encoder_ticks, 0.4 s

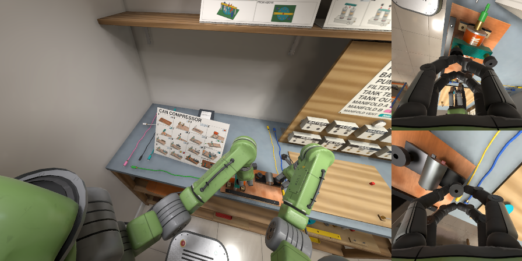R joints 22 -2 42 76 113 155 149, 468 -355 72, 0 0 -100, 54 -84 0, 24, tips 18 -20 147, 18 20 147, -18 7 142, -18 -7 142. L joints -42 -10 66 64 59 -135 -71, 406 -141 142, 7 -25 -97, 97 23 1, 0, tips 18 4 145, 18 -5 146, -18 -5 146, -18 5 146. Torso joints 772. Base. Camera 108 18 758, 65 15 -74, 23 -97 0
2299,2020,2529,2911,3338,3816,3740,24,18,-20,147,18,20,147,-18,7,142,-18,-7,142,1573,1933,2796,2772,2719,510,1237,0,18,4,145,18,-5,146,-18,-5,146,-18,5,146,772,0,0,2048

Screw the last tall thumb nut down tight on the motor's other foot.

2304,2018,2569,2855,3381,3767,3473,34,18,-25,147,18,25,147,-18,17,144,-18,-17,144,1576,1931,2778,2778,2712,528,1223,0,18,-13,137,18,22,131,-18,19,132,-18,-19,132,771,0,0,2048
